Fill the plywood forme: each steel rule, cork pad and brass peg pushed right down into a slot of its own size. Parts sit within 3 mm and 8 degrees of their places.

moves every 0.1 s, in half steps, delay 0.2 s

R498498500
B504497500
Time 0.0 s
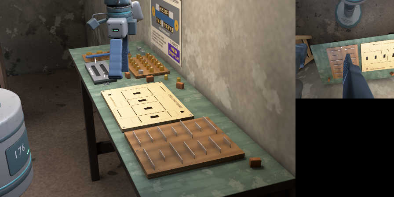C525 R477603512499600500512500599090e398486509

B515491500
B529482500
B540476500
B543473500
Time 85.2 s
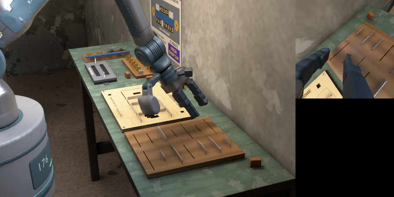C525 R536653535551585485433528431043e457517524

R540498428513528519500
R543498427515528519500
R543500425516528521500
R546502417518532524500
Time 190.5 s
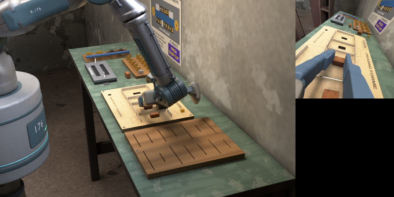C525 R495659584475550583596500529029e464545536

R500512500
R498498500500500500500
R498498502498500498500
hold
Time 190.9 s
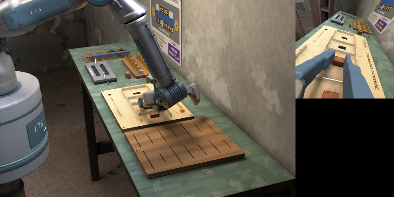C525 R496660584474549583596501529029e465546536

hold
hold
hold
hold
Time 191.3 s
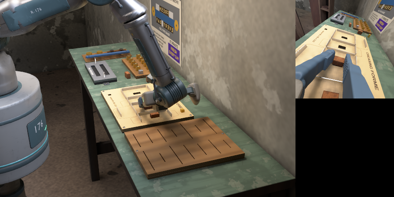C525 R496660584475550583596500529029e464545536

R498500502500498498500
R498502502
R498506502
R498508502
R498498502
hold
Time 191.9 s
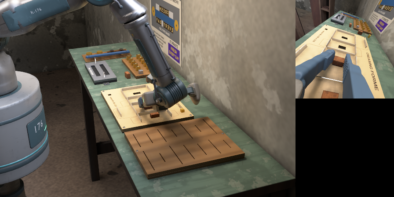C525 R496660584474550583596500530029e465545536

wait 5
R496500501
R496502501
hold
hold
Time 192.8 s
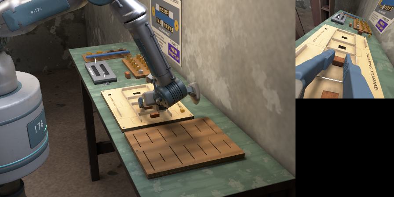C525 R495660584475550583595499530029e464545536

R498504502
R496504501
hold
hold
R496502501
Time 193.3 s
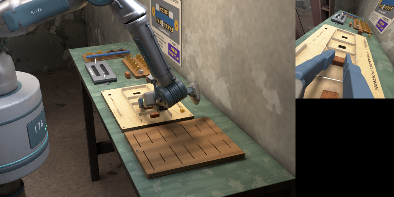C525 R496660584475550583595499530029e465545536

R498502502
R498504502
hold
R498502502
hold
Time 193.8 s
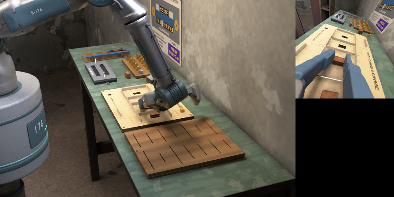C525 R496661584474550583595499530029e465546536

R498502500
R498502500500498500500
R498502500
R498502500
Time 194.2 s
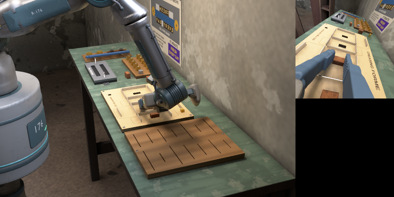C525 R496661584474550583595499531029e465546536

R498504502500500500500
hold
R498506502500500502500
R498504500
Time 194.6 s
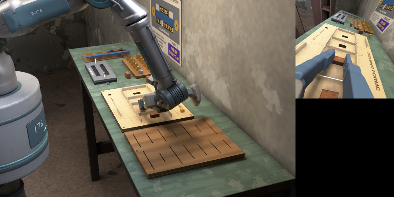C525 R496661584473550583595499531029e465547536

R498504500502500500500
R498502502
R498498500
hold
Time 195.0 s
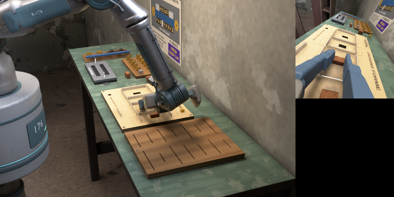C525 R496661584473548583595500531029e466548536

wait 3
R498498500500500500510
R498498500500500500508
hold
hold
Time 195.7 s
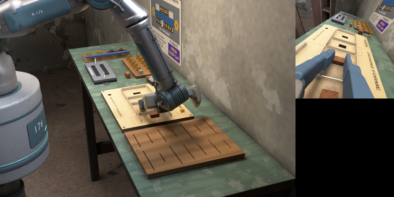C525 R496661584473548583595500531029e466548535

hold
R500498500
R502498502
hold
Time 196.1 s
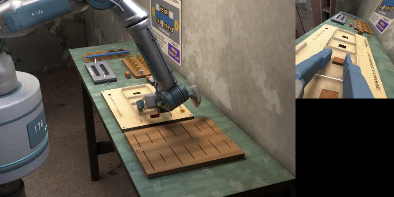C525 R496661584473548583595500531037e466548536

hold
hold
R498486500
R498476500
R498472500
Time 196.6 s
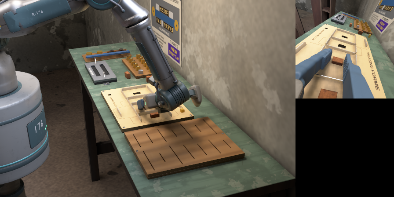C525 R496661584473548583595500531037e465547536

R494478499
R485486493498500500500
R474494487
R474500487498500500500
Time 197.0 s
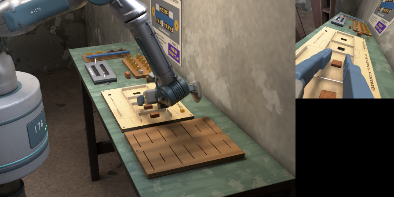C525 R496657584473549583595500531037e464544536

R480502490
R489502496
hold
hold
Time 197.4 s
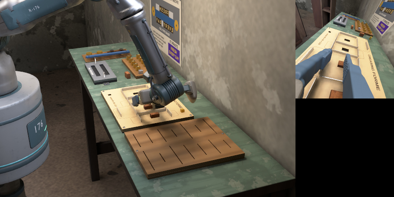C525 R492657582473550583595500531037e463541534

hold
hold
hold
R498498502
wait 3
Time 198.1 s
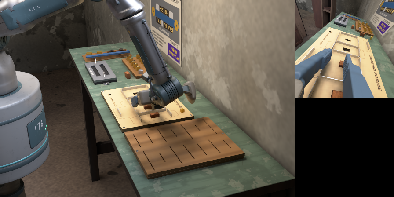C525 R491657582473550582595500531037e463542534

R498498500
R498502500
R498504500
R498506500
R498504500
R498498500
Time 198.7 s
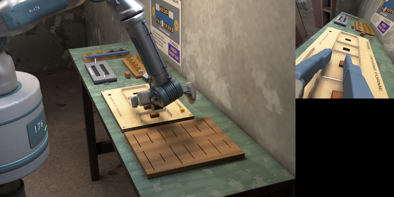C525 R491658582473550583595500531037e463542534

hold
hold
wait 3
R498490502
R498482502
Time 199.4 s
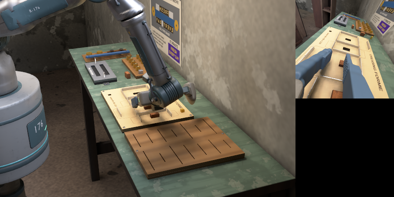C525 R491658582473550583595500531037e463542534

R495478507498496498500
R490482519497490493506
R485486546493478484500
R478490571490466476500
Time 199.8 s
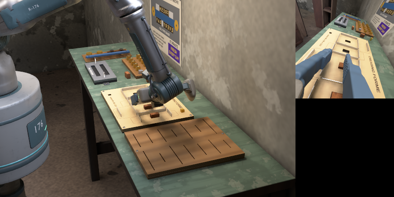C525 R490655584472551581594498534037e462539536

R470492592486456469500
R466494603484450464500
R465492607485448462500
R467494608485448462500
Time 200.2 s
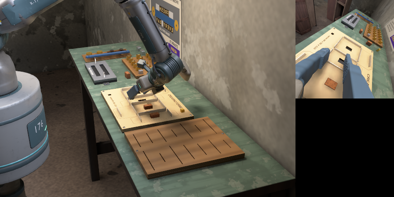C525 R486654599463563568581487556043e460534548

R469494606485448462500
R468496606485448462500
R468496604485448462500
R470496604485448461500
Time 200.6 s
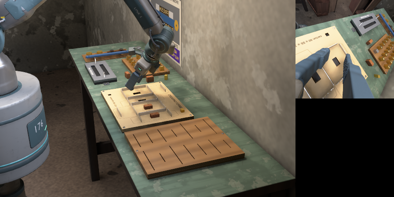C525 R479653624461582541543477587043e449526576

R471498607485448461500
R471500607485448462500
R473502607487448463500
R474502605487450463500
